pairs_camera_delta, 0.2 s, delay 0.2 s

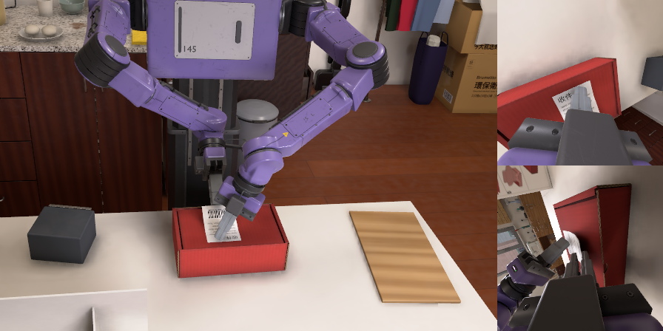R -74 85 1347, 11 91 -40, -17 41 90, 9. L -61 150 1268, -44 81 39, -87 -49 4, 0. Base. Camera 873, 7 -86 -51

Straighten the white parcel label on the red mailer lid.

R: position x=-18 y=-36 z=+6 rotation rx=+0.1 ry=+0.0 rz=+0.0 grip=+1 | L: position x=+0 y=-2 z=+0 grip=+3 | base forward=+0 left=+0 turn_left=+0.0
